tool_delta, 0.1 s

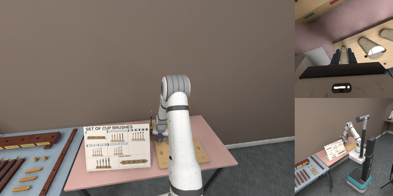R 95 762 537, 0 100 -1, 98 0 -18, 25. Base. Camera 819, 0 56 83, 100 0 0

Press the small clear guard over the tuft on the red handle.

R509499457500500500477 B500500500
